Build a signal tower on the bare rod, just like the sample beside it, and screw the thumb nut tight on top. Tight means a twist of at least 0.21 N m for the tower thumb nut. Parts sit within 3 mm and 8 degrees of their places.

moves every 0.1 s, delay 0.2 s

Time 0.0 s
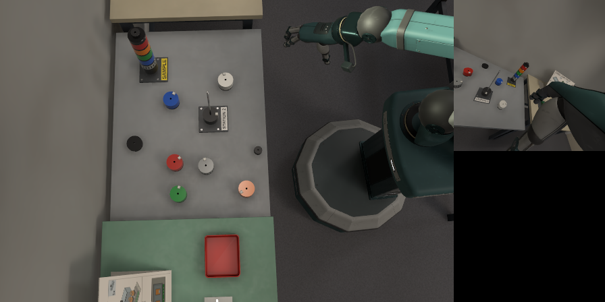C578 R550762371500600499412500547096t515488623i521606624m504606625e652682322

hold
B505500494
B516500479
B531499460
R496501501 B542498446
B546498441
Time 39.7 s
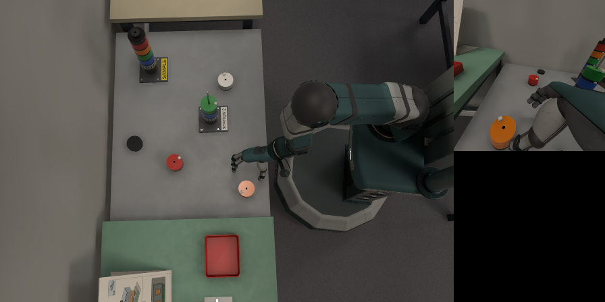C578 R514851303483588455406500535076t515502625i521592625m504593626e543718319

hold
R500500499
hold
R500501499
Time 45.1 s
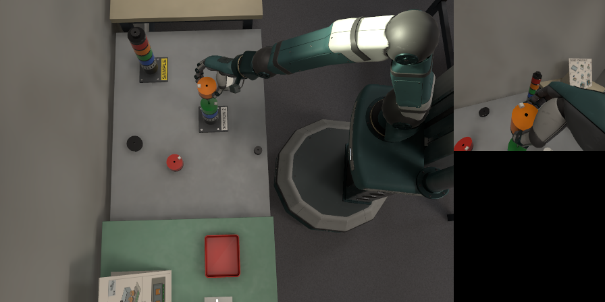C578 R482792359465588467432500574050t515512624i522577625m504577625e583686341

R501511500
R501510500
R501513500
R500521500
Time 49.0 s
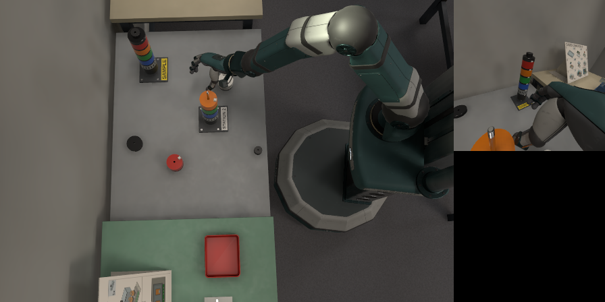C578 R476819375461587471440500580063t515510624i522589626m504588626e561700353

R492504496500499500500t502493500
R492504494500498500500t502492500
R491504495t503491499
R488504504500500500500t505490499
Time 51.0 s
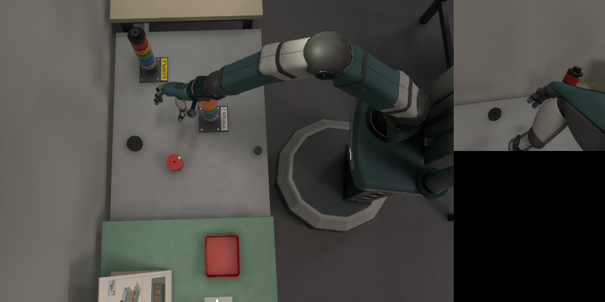C578 R451819350471589466423500564076t515501624i522592626m504592626e550709343

R503541463501492499500
R503545468501493499500
R502547472501494500500
R500546476501495500500
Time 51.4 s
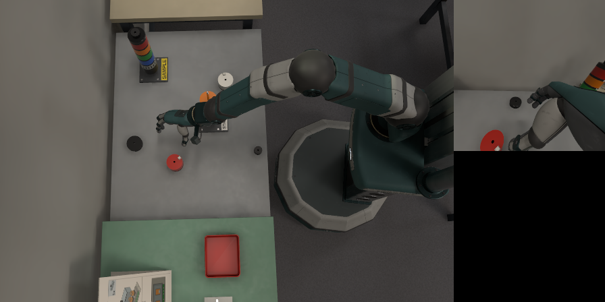C578 R452833332478591464415500553076t515501624i522592626m504592626e543717337

R499537482501496500500
R499526488
R500513494500499500500
hold
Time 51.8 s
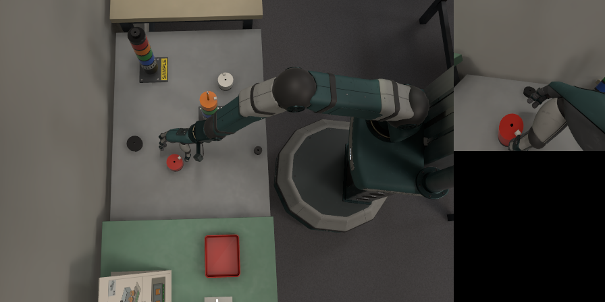C578 R452853322481591464411500546076t515501624i522592626m504592626e535730332

R500500500
hold
R500501500
R499507498
R498513495500499500500
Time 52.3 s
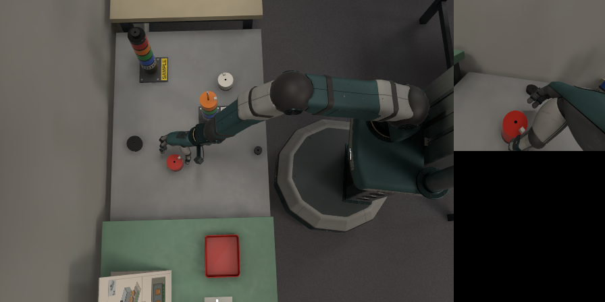C578 R452855321482591464411500545076t515501624i522592626m504592626e534733331

R497518494
R497518494500499500500t500505500i499496500m500495500
R498517494
R498514495500499501500t500505500i500496500
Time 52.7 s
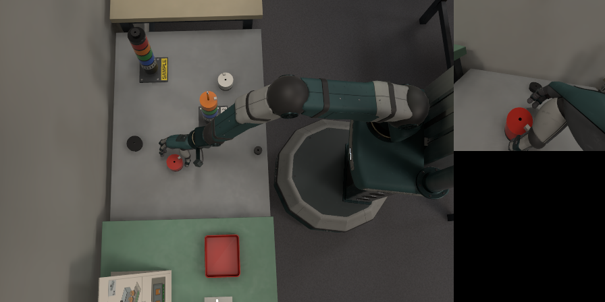C578 R451861319482591463410500544076t515501624i522592626m504592626e532737331

R498508497t500505500i500496500m500495500
Rt500504500i500496500m500495500
Rt500504500i500496500m500495500
Rt500504500i500496500m500495500
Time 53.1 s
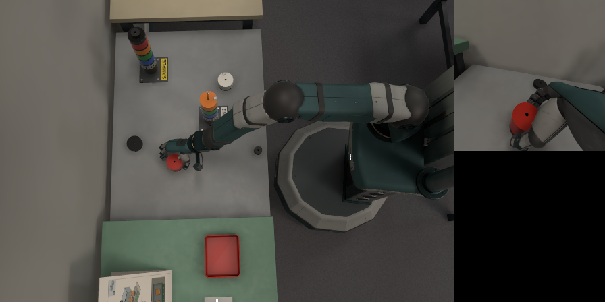C578 R450865317482591463410500543064t515507624i521587626m504586626e531742329

Rt500504500i500496500m500495500
Rt500504500i500496500m500494500
Rt500504500i500495500m500494500
Rt500499500i500495500m500499500
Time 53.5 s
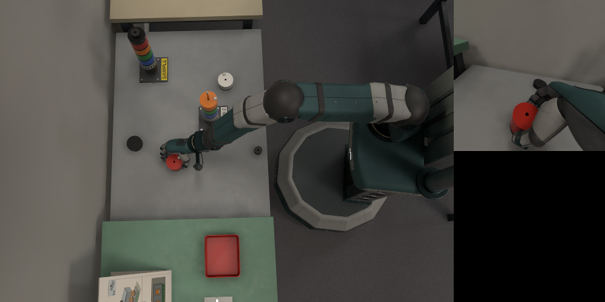C578 R450865317482591463410500543055t515511624i521582626m504580626e531742329

Ri500495500
Rt500503500i500499500m500498499
Rt500510499i500497499m500496499
Rt501515499i500494499m500494499
Rt501515499i500493499
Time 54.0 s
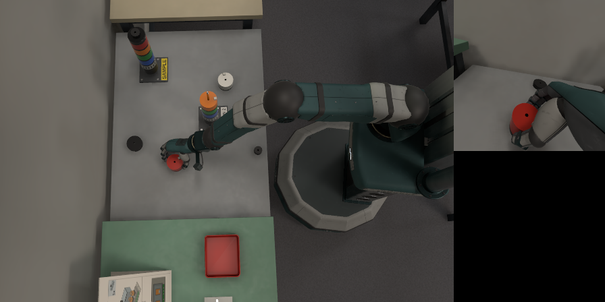C578 R450865317482591463410500543053t515511624i521578626m504578625e531742329

Ri500491499m501493499
R500498500t500514498
R500487500
R501473501
R503460504
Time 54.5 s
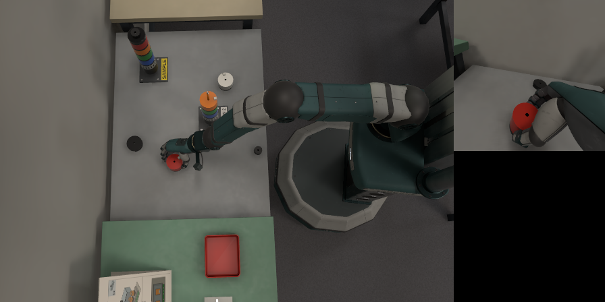C578 R450865317482591463410500543050t515513625i522578625m504577626e531742329

R505451507500501500500
R507448510500502499500
R509448512500502499500
R511449514500503499500
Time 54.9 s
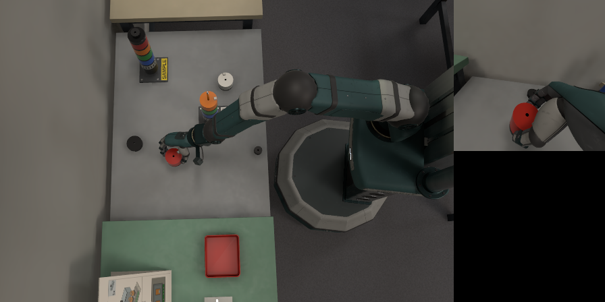C578 R452847320481591463410499544050t515513624i522577625m504577626e536729330

R513450516500503500500
R514451518500503500500
R515452520500504499500
R516453522500504499500
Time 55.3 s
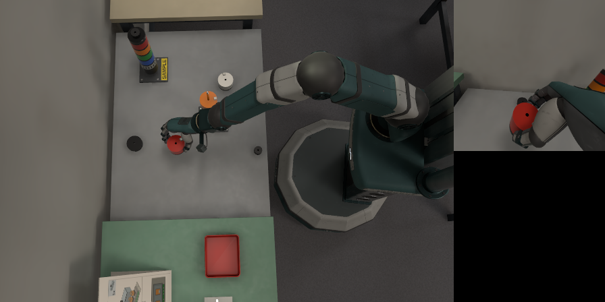C578 R456826326480591464412499548050t515513624i522577625m504577626e546712333

R518454524500504500500t502515498i499492499
R519456526500505500500
R521458528500506499500
R522461531500506499500
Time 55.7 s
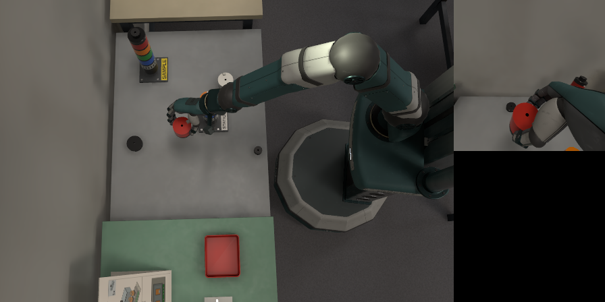C578 R463807335477591465415499553050t516513624i521578625m504577626e560698336

R525465533500507499500
R527474536500508499500
R528485537500508500500
R523499531500507500500
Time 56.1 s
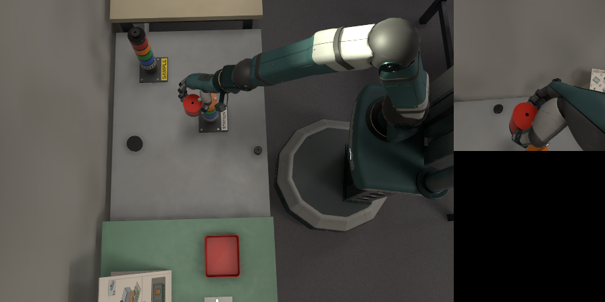C578 R472793346475591467420500560050t516513624i521578625m504577626e576689339

R516508522500505499500t500514498
R507509512
hold
hold
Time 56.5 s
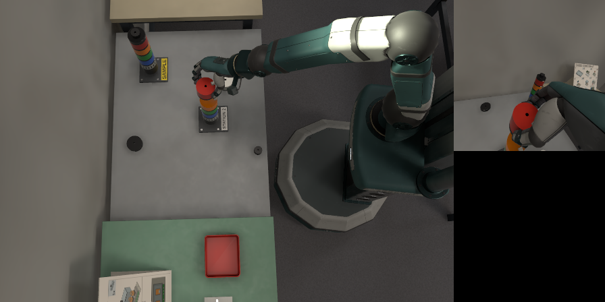C578 R482791359472591470427500568050t516513624i521578625m504577626e583686341

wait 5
R500500501
hold
hold
hold
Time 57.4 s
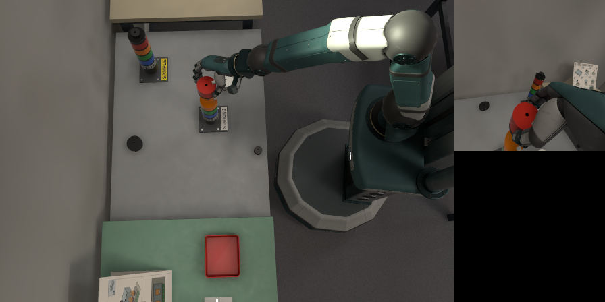C578 R482792359473591470427500568050t516513624i521578625m504577626e583686341

R501505499
R501511498
R500513499
R500511500500500501500
R501510500t499514499
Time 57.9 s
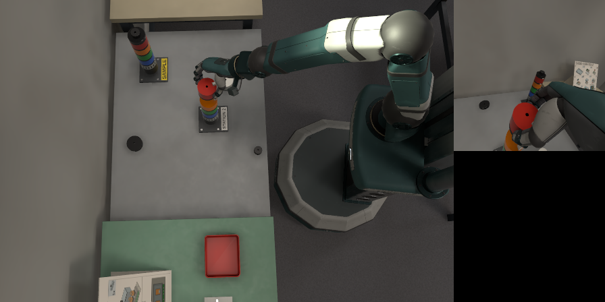C578 R482794359473591470427500568050t516513624i521578625m504577626e581686342

R501511500
R500518500
R500525500
R500525500
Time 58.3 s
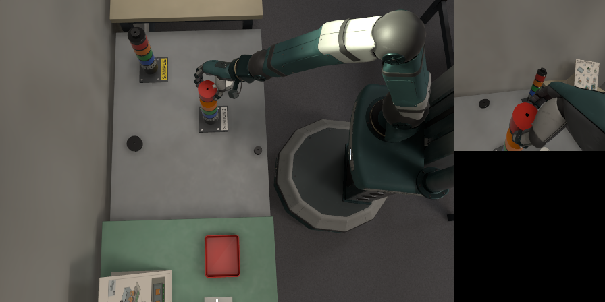C578 R482799359472591470427500568050t515512624i521577625m504577626e578688342

R500520500t500511499i500494499m500495498
R500512500t500504500i500498500m500498500
Rt500499500i500501500m500501500
Rt500497500i500503500m500503500
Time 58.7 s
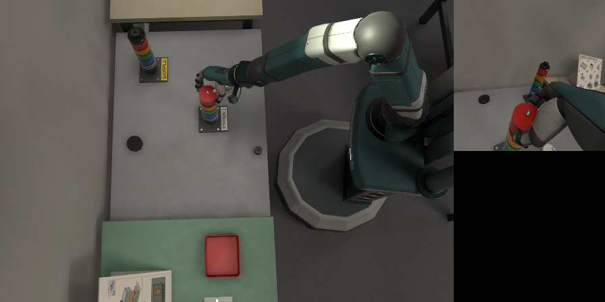C578 R482809359472591470427500568050t515512624i521577625m504577625e571691344

Rt500495500i500505500m500505500
Rt500491500i500511500m500513500
Rt500495500i500508500m500509500
Rt500498500
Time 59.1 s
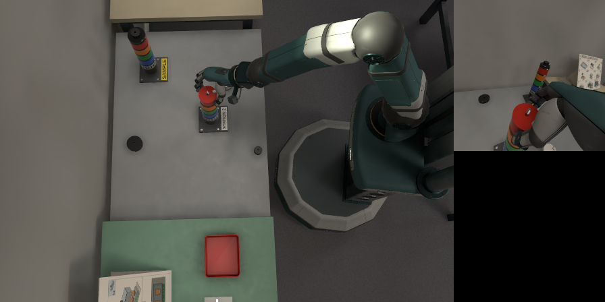C578 R482809359472591470427500568058t515508625i521582625m504581626e570692344

hold
Rt500501500
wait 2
R504497503
R506495505500501500500
R501495506
R495498505
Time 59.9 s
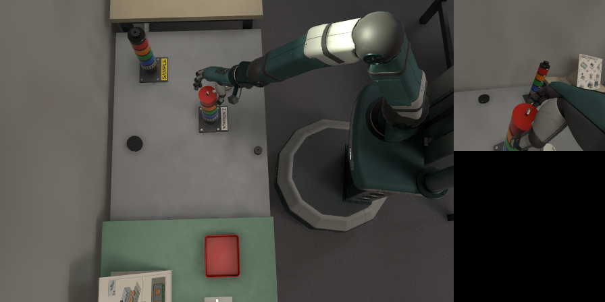C578 R482809359472591470427500568069t515505625i521588625m504589626e571692344

R492501500
R492502496500499500500
R492503494500498500500
R492502493500498500500
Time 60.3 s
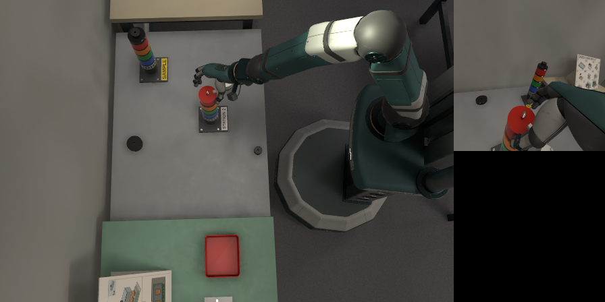C578 R481808361472591470427500569069t515505624i521588625m504589626e571692345

R497496488500498500500t500501500
R503490484500497500500
R505491488
hold
